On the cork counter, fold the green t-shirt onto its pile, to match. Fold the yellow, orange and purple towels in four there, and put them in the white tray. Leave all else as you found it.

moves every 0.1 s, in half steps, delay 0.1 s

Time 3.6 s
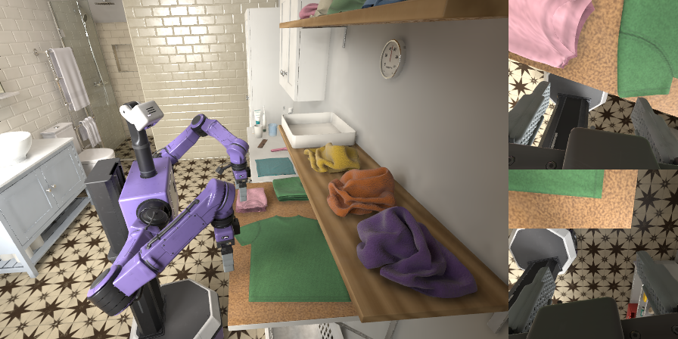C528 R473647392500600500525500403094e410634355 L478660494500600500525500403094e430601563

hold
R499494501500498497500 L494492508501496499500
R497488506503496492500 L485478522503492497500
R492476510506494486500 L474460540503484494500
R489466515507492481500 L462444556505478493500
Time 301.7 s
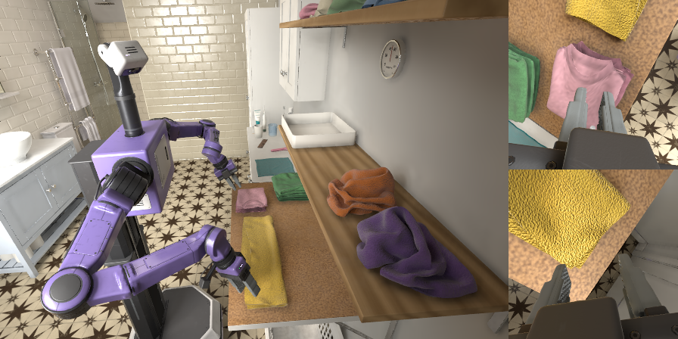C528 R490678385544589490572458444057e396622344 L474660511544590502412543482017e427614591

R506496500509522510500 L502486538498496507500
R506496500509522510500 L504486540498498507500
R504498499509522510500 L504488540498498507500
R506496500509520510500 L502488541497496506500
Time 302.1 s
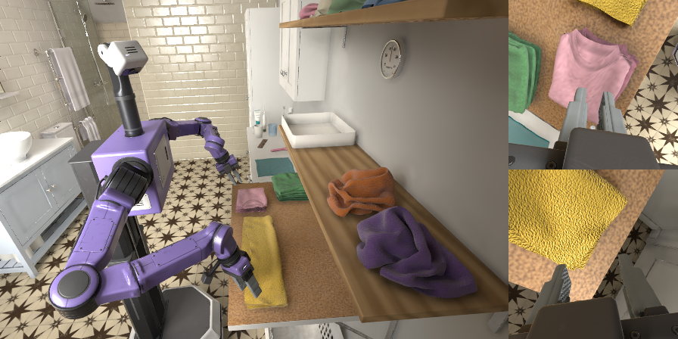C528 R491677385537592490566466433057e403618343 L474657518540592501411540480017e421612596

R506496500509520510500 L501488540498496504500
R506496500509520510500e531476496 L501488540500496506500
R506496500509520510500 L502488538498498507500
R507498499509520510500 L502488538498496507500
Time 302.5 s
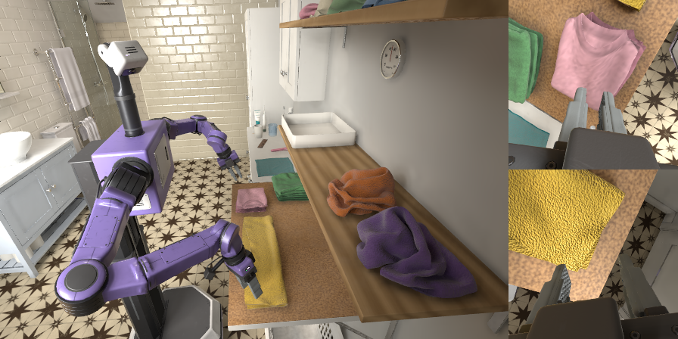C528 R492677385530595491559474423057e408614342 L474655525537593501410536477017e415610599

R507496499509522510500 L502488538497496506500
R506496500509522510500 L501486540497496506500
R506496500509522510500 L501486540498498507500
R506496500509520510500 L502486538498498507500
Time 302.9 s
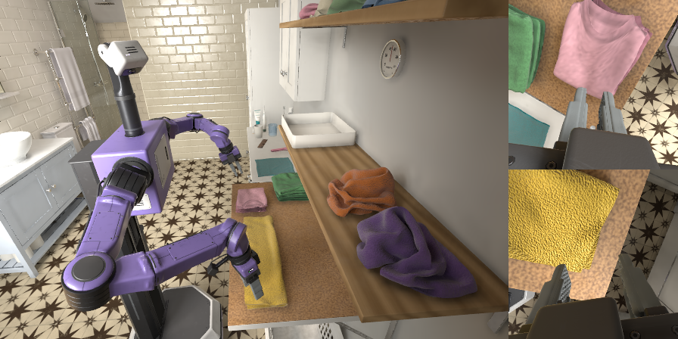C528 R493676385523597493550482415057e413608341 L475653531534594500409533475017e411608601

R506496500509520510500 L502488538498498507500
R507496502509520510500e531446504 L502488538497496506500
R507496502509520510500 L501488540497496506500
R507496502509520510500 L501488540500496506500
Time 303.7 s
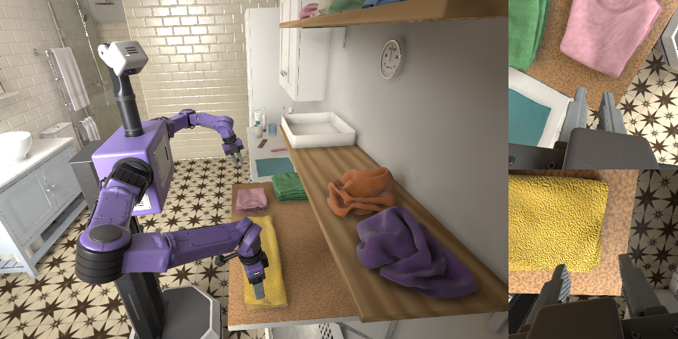C528 R496675385509600500526498404057e424591344 L475649546526597499407524471017e401603605

R506496503509520510500e525470513 L502486538500496506500
R507494502509522510500 L501488540498496507500
R507496502511522512500 L502488541498496507500
R506496500508518509500 L501490534497498506500
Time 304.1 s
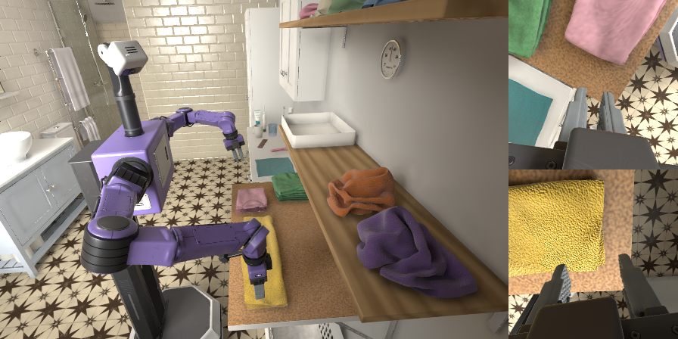C528 R497674385503600505513505401057e428586346 L475646553522597498407521469017e397601606

R503498500505510506500 L502492520
hold
hold
hold
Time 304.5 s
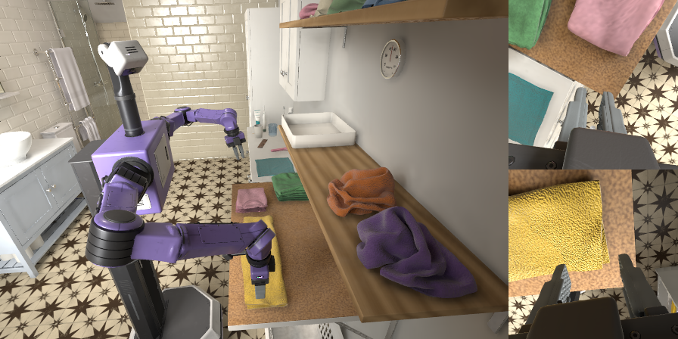C528 R497674385499600508507508401057e429585346 L476645556521598497407519468017e396600606

hold
hold
R499500501
hold
R497500500
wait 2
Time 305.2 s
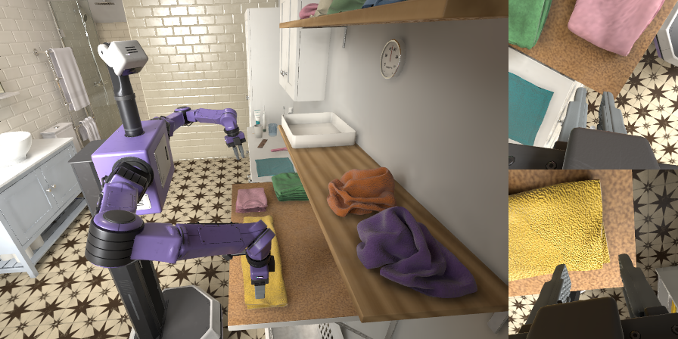C528 R497674386499600508507508401057e429585346 L476645556521598497407519468017e396600606

R500500500
hold
R500502508
R499504523499502499500
R498508542
R497510562496500498500
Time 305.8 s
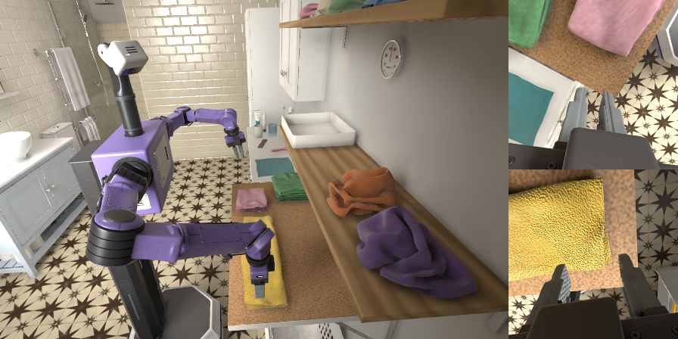C528 R497674387499600508507508401057e430584347 L476645556521598497407519468017e396600606

R496512576494500500500
R496514582
R494516580497500500500e558474547
R496514579497500500500e557482548
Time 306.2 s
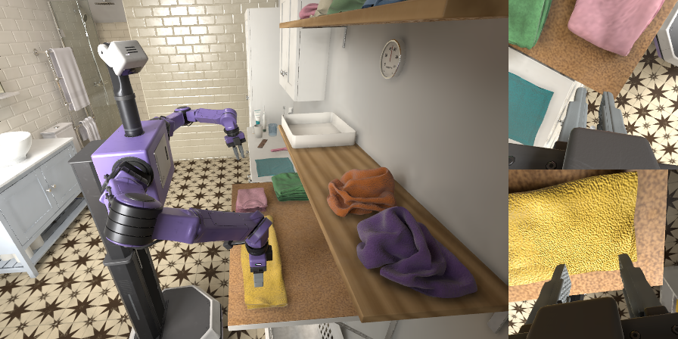C528 R496677401500600505506505400057e442577355 L476645556521598497407519468017e396600606

R496514579496500498500e555482552
R496514579496500498500e556486557
R496514582496500498500
R496514582497500500500
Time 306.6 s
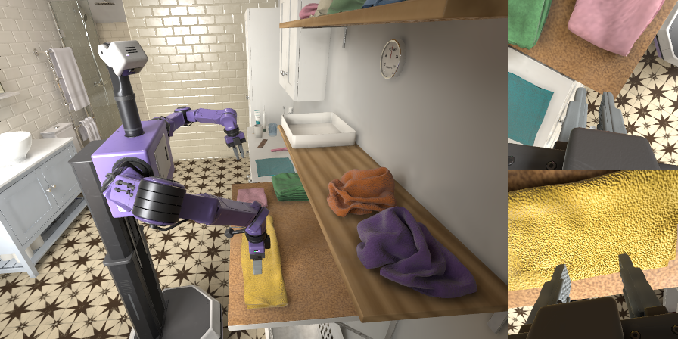C528 R495680415500600502506502400057e452574366 L476645556521598497407519468017e396600606

R496520579497500500500
R495528575
R496536571e544514560
R497542565e540522556
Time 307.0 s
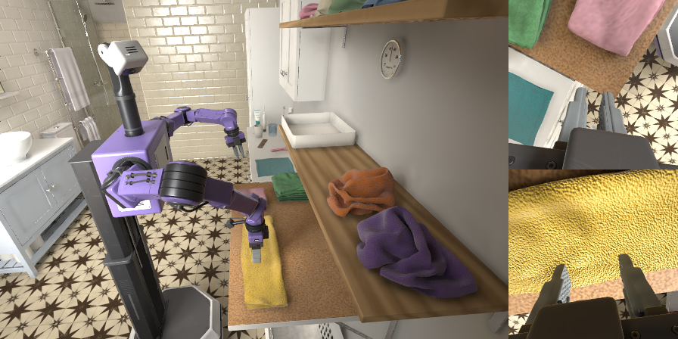C528 R494684429500600500506500400057e461573378 L476645556521598497407519468017e396600606

R497544551e533528546
R497544530
R499536511
hold
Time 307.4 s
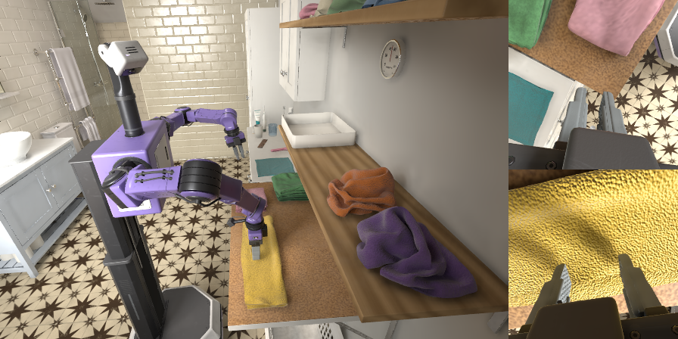C528 R494692437500600500506500400057e466578385 L476645556521598497407519468017e396600606

R500508500
hold
hold
hold
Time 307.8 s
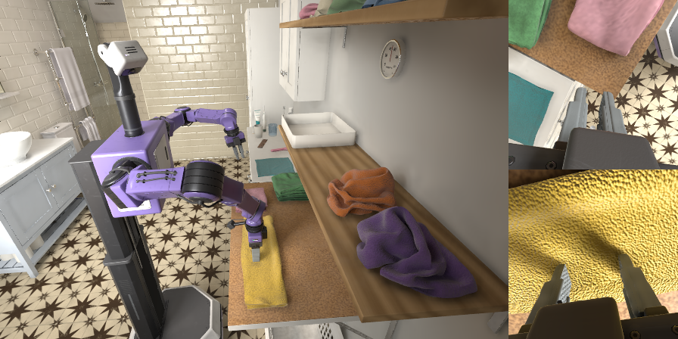C528 R494693438500600500506500400056e466578386 L476645556521598497407519468017e396600606

R493502498
R487502498
R482504498
R480504496
R480504496
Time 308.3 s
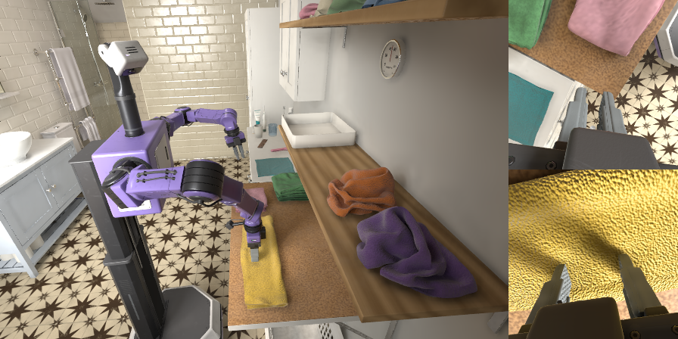C528 R492693437501600500506500400056e466577385 L476645556521598497407519468017e396600606

R480504496
R483504496
hold
hold
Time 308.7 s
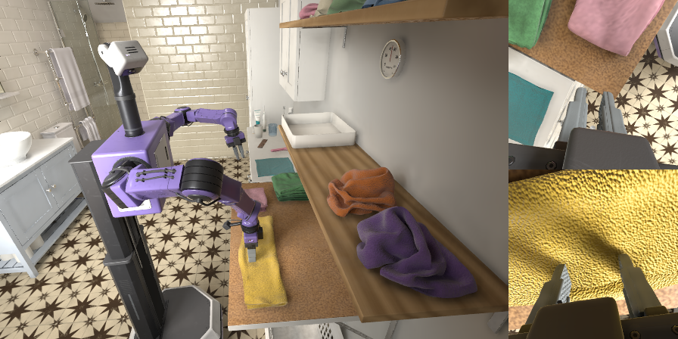C528 R490693437501600500506500400056e466576385 L476645556521598497407519468017e396600606

hold
R496500498498500504500
R493496498
R489496497
R483498496
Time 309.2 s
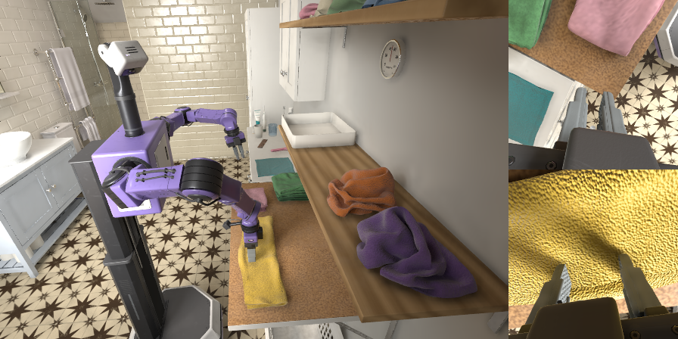C528 R490693437500600500506500400056e466576385 L476645556521598497407519468017e396600606

R479498497e495498488
R480500499e496500490
R486500499e497502494
hold
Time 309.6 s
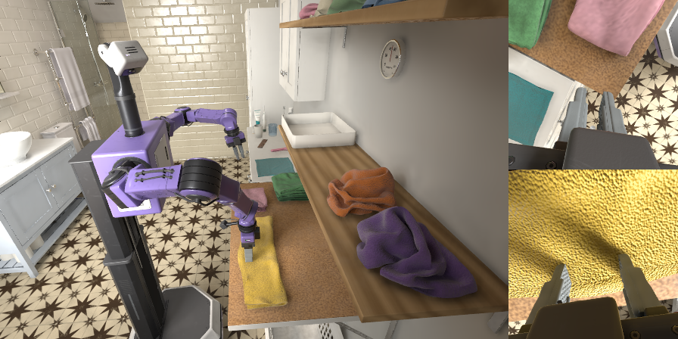C528 R486693437499600500506500400057e465576384 L476645556521598497407519468017e396600606

hold
hold
R487490501
R473484500
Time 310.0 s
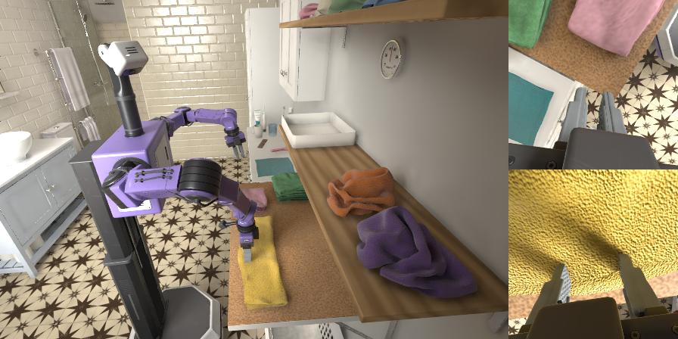C528 R486693437499600500506500400056e465576384 L476645556521598497407519468017e396601606

R459486499
R455498498
R465514497
R480524499
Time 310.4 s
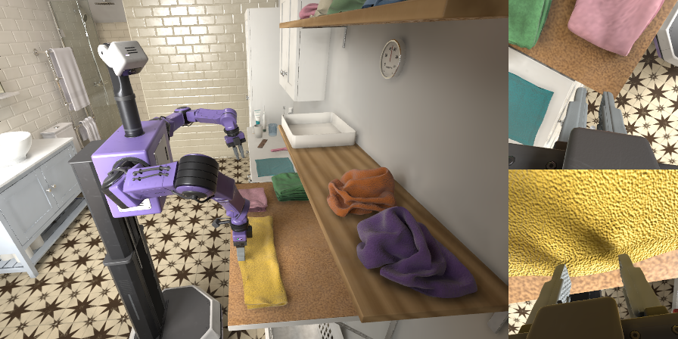C528 R479691437500600500506500400057e464573383 L476645556521598497407519468017e396601606

R493522498
R503512500
R511502501501498499500
R517500501
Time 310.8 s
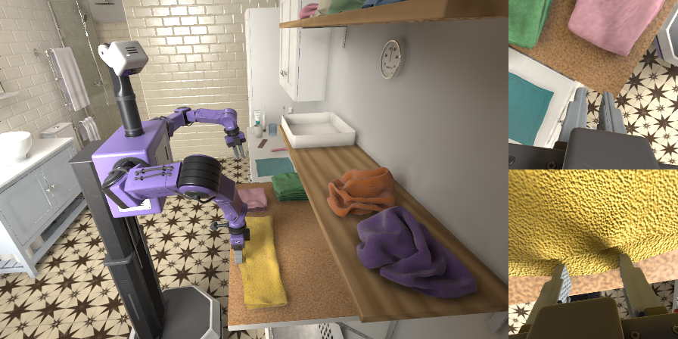C528 R478694436499600500507500400056e465574385 L476645556521598497407519468017e396601606

R521500500e500510494
R521498500
R514486498
R507474499
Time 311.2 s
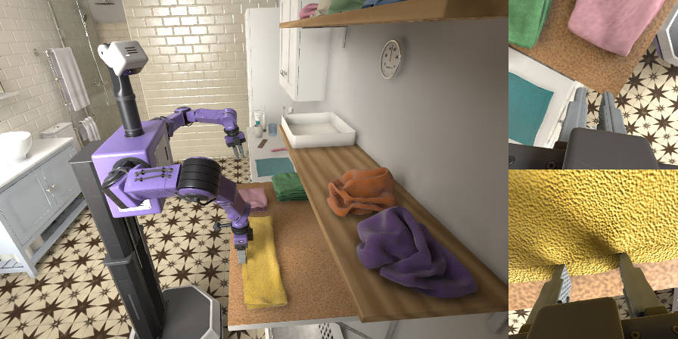C528 R481693436500600500507500400057e464575384 L476645556521598497407519468017e396601606

R500476500
R497486500
hold
hold
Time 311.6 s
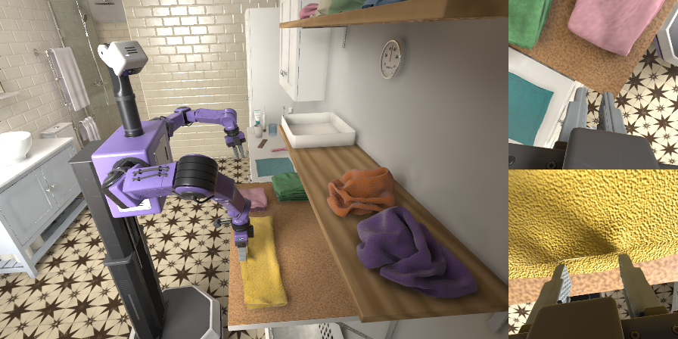C528 R481690436500600500507500400057e463573383 L476645556521598497407519468017e396601606

hold
hold
R503484492
R508468479500502500500
